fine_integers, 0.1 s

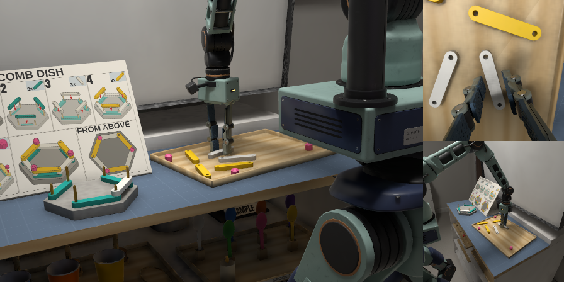R 569 31 30, 0 0 -100, 93 37 0, 30. Base. Camera -672 683 416, 86 -43 -26, -46 -89 -4
56908,3114,2959,17634,25972,-19,3010,0,0,0

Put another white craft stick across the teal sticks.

56891,3128,2970,17636,25973,-19,11,3,0,0
